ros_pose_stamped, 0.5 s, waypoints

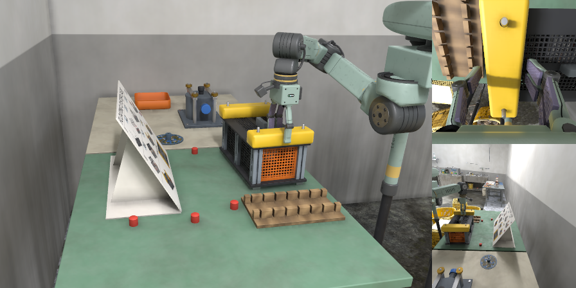R 537 -59 168, 0 0 -100, 13 -99 0, 74. Base. Camera 898 1010 549, -15 -92 -35, -99 15 2
pose: {position: {x: 0.5369, y: -0.0590, z: 0.1678}, orientation: {x: 0.998, y: 0.066, z: -0.001, w: 0.001}}
gripper: {position: 0.0743}
base: {forward: 0.0000, left: 0.0000, turn_left: 0.000}

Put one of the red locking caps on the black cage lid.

pose: {position: {x: 0.5544, y: -0.0451, z: 0.2279}, orientation: {x: 0.997, y: 0.079, z: 0.000, w: 0.001}}
gripper: {position: 0.0422}
base: {forward: -0.0001, left: -0.0003, turn_left: 0.000}
